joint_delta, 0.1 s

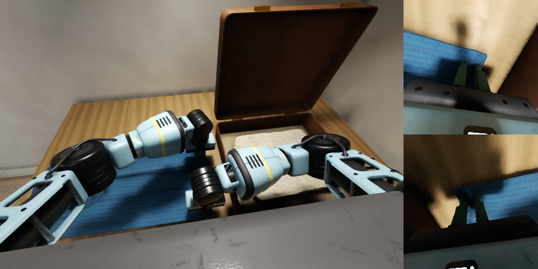R joints 79 21 -97 118 55 -88 99, 293 -39 777, 0 0 -100, -1 100 0, 17. L joints 86 0 -87 65 64 -81 -112, 496 -49 776, 1 -1 -100, 1 -100 1, 17. Torso joints 448. Base. Head -8 52. Camera 163 -11 1355, 61 -9 -79, -14 -99 0

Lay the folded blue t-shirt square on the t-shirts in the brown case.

R502494492493499506504494 L495502499492503503490495 T501 B500500500
